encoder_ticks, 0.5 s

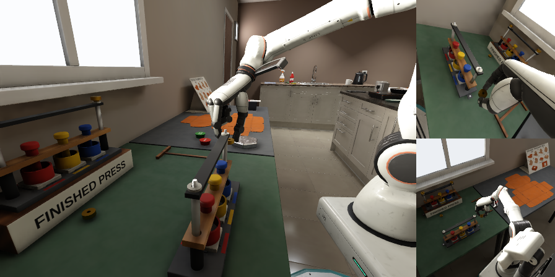R joints 39 -5 115 18 78 -102, 469 -141 137, -6 11 -99, 88 47 0, 11, tips 21 45 176, 22 91 177, 9 64 89, -15 60 80, -31 59 73. Torso joints 411. Base. Camera 509 453 337, 4 -94 -33, -100 -4 0
2486,1986,3361,2258,2936,886,11,21,45,176,22,91,177,9,64,89,-15,60,80,-31,59,73,411,0,0,2048

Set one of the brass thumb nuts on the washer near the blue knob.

2411,1936,3270,2187,3023,1012,0,22,53,174,23,85,176,9,64,89,-15,60,80,-31,59,72,411,0,0,2048
